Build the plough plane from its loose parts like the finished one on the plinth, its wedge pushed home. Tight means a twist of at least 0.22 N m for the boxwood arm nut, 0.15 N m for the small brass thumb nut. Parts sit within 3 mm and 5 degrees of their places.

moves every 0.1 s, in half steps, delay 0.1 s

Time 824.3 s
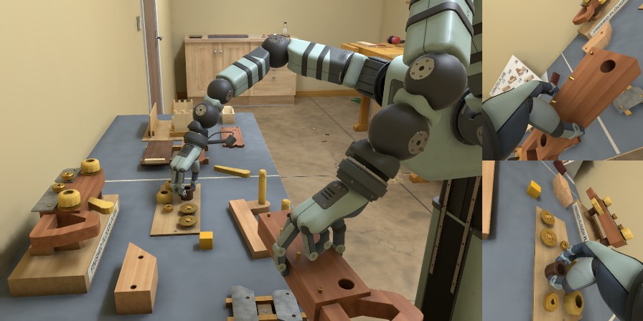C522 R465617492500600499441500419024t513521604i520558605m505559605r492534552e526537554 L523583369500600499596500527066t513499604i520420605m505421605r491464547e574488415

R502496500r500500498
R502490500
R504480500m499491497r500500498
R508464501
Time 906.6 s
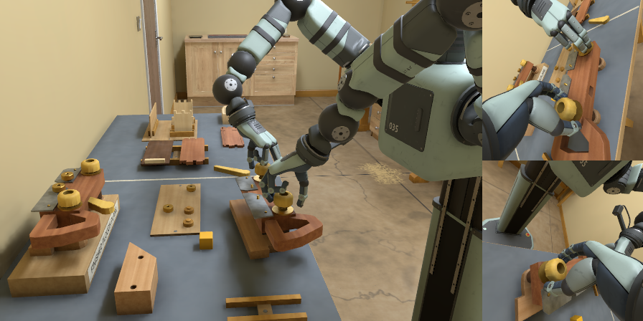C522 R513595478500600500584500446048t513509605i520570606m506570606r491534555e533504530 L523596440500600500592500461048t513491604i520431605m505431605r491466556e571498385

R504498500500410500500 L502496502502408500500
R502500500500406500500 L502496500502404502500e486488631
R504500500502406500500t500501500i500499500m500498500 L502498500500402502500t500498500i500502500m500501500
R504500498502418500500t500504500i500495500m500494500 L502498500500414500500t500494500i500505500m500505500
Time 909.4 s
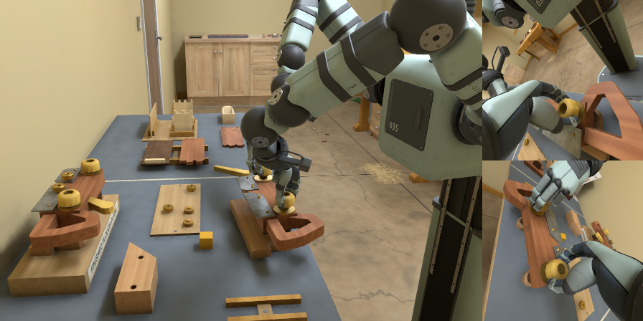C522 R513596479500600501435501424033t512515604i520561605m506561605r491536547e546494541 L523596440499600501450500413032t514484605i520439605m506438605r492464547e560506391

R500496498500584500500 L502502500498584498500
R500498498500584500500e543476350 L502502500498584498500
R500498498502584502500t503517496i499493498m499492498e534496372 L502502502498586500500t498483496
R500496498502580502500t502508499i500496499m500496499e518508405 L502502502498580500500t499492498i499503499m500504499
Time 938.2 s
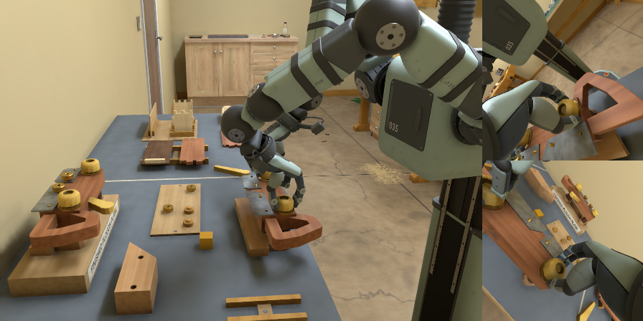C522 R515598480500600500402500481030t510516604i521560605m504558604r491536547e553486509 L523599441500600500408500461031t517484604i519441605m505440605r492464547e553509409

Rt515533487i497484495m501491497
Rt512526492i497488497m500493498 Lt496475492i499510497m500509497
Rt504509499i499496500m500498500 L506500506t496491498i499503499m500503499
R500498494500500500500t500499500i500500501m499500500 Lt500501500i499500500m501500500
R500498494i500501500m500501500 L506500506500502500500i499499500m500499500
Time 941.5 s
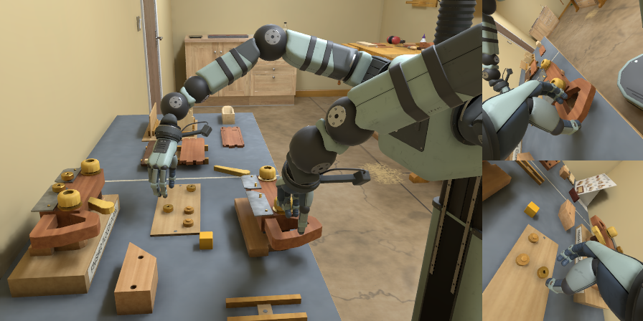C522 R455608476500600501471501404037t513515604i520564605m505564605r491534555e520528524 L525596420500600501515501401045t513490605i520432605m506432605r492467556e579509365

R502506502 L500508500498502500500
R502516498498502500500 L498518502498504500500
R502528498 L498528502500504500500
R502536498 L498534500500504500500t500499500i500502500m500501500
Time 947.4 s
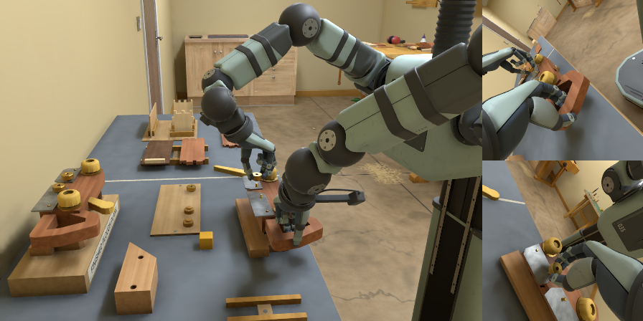C522 R509595466500600500591500542016t513524604i520555606m505553605r491536546e533515488 L525605419500600500513500401018t513476604i521443605m506447605r492464547e574513365

R504514498
R502510502
R504506502
R504504502
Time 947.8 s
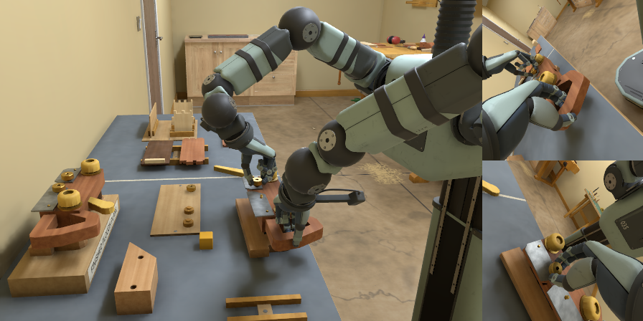C522 R509598466500600500591500542016t513524604i520555605m505552605r491536546e532516486 L525605419500600500513500401018t513476604i521443605m506447605r492464547e574513365

hold
hold
R502502502500548500500t502520493i498487496m499494498
R502500502500598500500t502519494i498488496m500495498
R502500504498620500500t502517494
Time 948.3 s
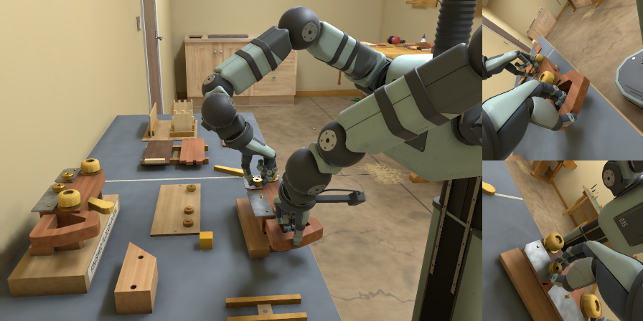C522 R509598465499600501595500530016t513524604i520554605m505552604r491536546e531516489 L525605419500600500513500401018t513476604i521443605m506447605r492464547e574513365

R504498504498622500500t503517495i498489497m500496499 L502498504498500500500
R504498502498622500500t503516495
R504498500498620500500t504516495
R504500500500620500500i499491497
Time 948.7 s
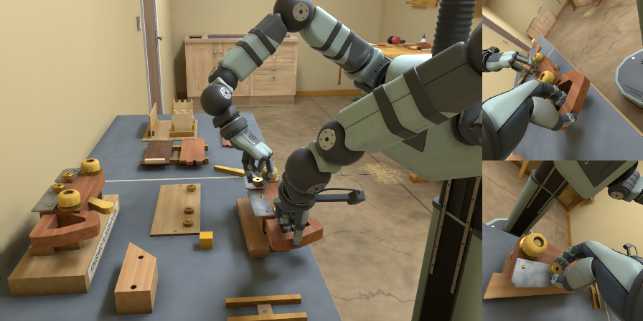C522 R509598466500600500583500444017t512523604i520554605m505552605r491536546e532507504 L525605419500600499514499401018t513476604i521443605m506447605r492464547e574513366

R504500500500620500500t504515496m500497499
R504498500500620500500m500498499
R504500500500618500500
R504500500500616500500
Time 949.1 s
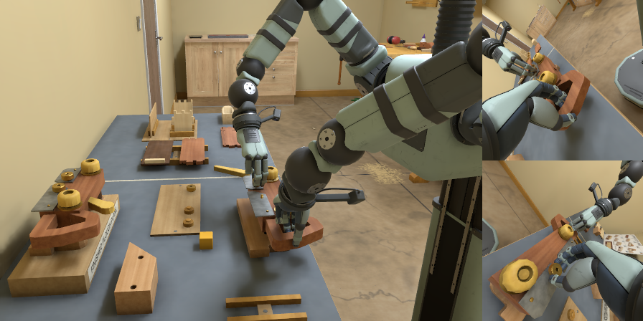C522 R509598466500600501509501400017t512523604i520553605m505552605r491536546e540495512 L525605419500600499514499401018t513476605i521444605m506447605r492464547e574513366

R506500500500614502500t505518495m500497499e555468453
R506502498500608502500e549476453
R504502498498600500500e533488460
R504502498498596500500e519500459
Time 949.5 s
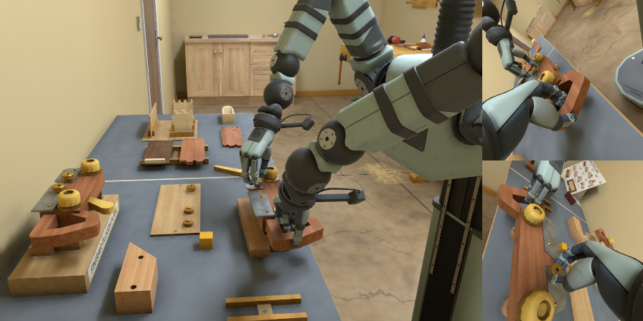C522 R509598466500600501431501427017t511523604i521553605m505552605r491536546e552488505 L525605419500600499514499401018t513476604i521444605m506447605r492464547e574513366

R504502498500596500500e505512452
R502502496500598500500e491524447 Li498510497m499510496
R502502496500604500500e480536441
R502502496500612502500t505513497i498492498e480544435
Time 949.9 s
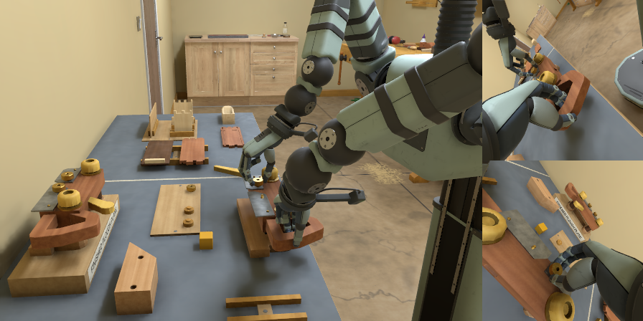C522 R509598466500600500400500490017t511524604i521554605m505553605r491536546e554489497 L525605419500600499514499401018t513477605i521444605m506447605r492464547e574513366

R502502496500606502500t502505499i499497499m500499499e478546442
R502500496500590500500t500499500i500501500m500501500e470546460
R502502498500554498500
R504502498500522500500t501499500
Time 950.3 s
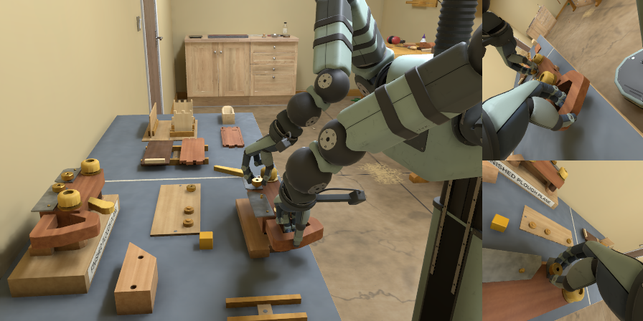C522 R509597466499600500420499560019t510523604i520555605m505554605r491536546e549498486 L525605419500600499513499401018t513476604i520444605m506447605r492464547e574513366

Ri500501500m500501500
Rt501498500i500503500m500502500
Rt501494500i500507500m500506500r500499502
R502500502t501494500i499508500m500508500r500499504
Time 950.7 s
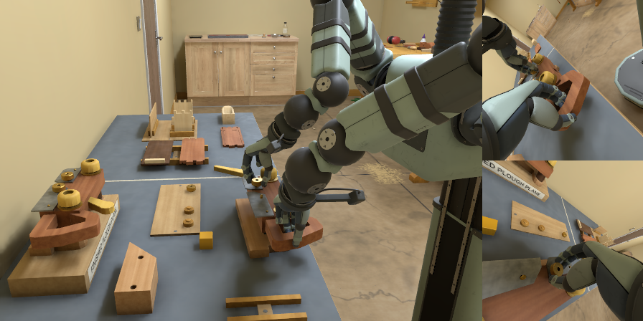C522 R509598466499600500427499568022t511522604i521557606m505557605r491536546e548499485 L525605419500600499513499401018t513476604i520444605m506447605r492464547e574513366

Ri499505500m501508500r500499504
Ri499501500m501503500r500499505
Ri500499500m500499500r500499504
Rm500498500r500499504
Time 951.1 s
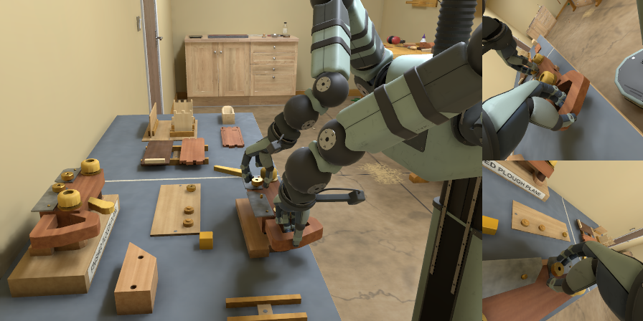C522 R509598466499600500426499568035t512516604i520564606m505565605r491535550e548499485 L525605419500600499513499401018t513476604i520443605m506447605r492464547e574513366

hold
R502496506498498500500
R501494508498492500500
R501496508500456500500
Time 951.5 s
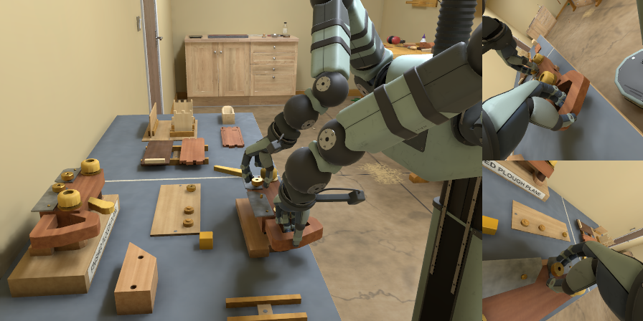C522 R509597466499600500426500567034t512516604i520563606m505563605r491534555e548499485 L525605419500600499513500401018t513476604i520443605m506447605r492464547e574513366

R500498504500410500500
R502498504500388500500e483472583
R504498504500386500500
R502500502500394500500
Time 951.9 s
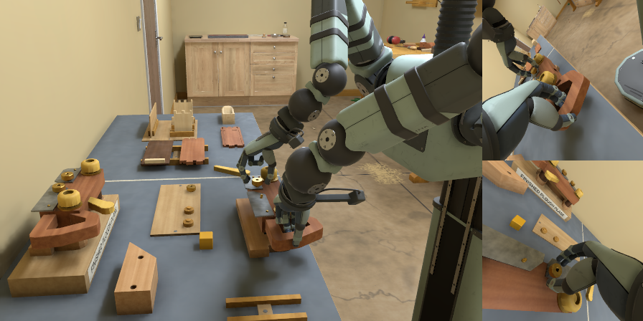C522 R509597467500600500402500518034t512516604i520563606m505563605r491534555e547494496 L525605419500600499513500401018t513476604i520443605m506447605r492464547e574513366

R500498502500402500500e466510626
R502500502500406500500e485508605
R502498502500406500500e501502572
R502496500500404502500e497508554
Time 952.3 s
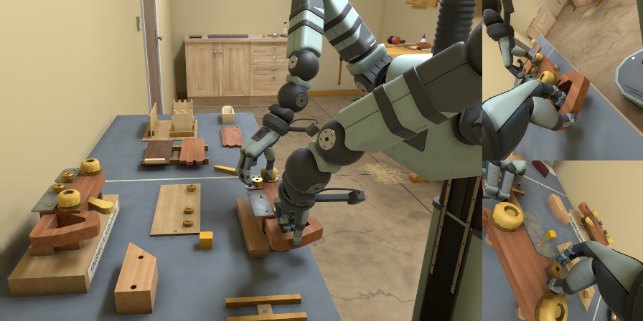C522 R509598467501600500415501447034t512516604i520563606m505563605r491534555e542494521 L524605419500600499513499401018t513476604i520444605m506447605r492464547e574513366

R500496498500396502500
R500498500500386500500
R500500502500380500500
R502500502500380500500
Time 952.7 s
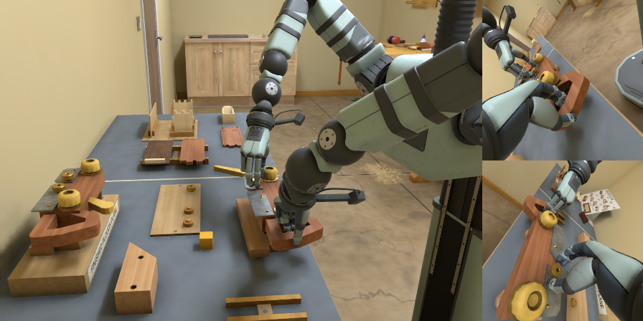C522 R509597467500600501476501403034t512516604i520563606m505563605r491534555e539498532 L525605420500600499513499401018t513476604i520443605m506447605r492464547e574513366

R504500500500380500500
R504500500500380500500
R504500500500380500500
R506500500502380500500
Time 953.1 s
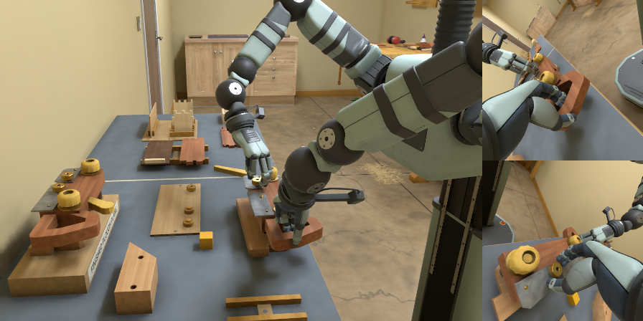C522 R508597467499600500561500421034t512516604i520563606m505563605r491534555e532504523 L524605420500600499513499401018t513476604i520443605m506447605r492464547e574513366

R506500500502380500500
R504500502502380500500t501501500i500499500m500499500
R504500502502392498500t501504500i500495500m500496500
R504498502500408498500t500508500i500494500m500492500
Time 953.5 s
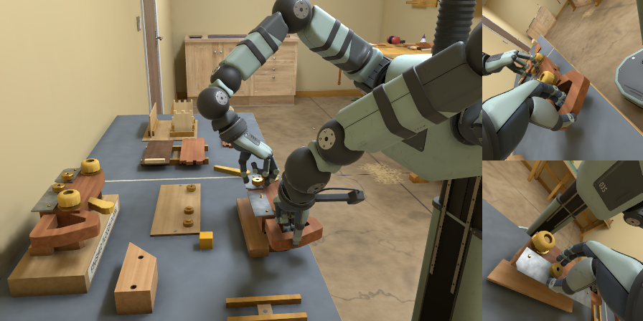C522 R509598467499600500600501498034t512516604i520563606m505563605r491534555e531509500 L524605420500600499513499401018t513476604i520443605m506447605r492464547e574513366

R504500502500440500500t500505500i500494500m500495500
Rt500504500i500494500m500495500
R502498504500496500500t500504500m500496500
Rt500504499i500498499m500498499
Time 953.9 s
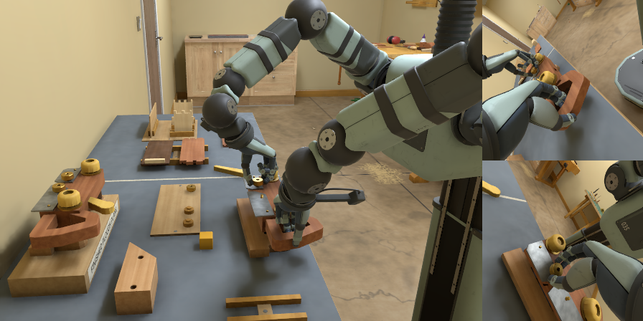C522 R509598466500600500590500543022t513521605i520556606m505556605r491534555e536511487 L525605419500600499513500401018t513476604i520443605m506447605r492464547e574513366

R502500502500502500500t501510497i499495498m500496498r500500498
R502500502500536502500t502516495i499492497m500493497
R504498502498584502500r500500498
R504498502498614500500t502516496i498491498m499491497r500500498
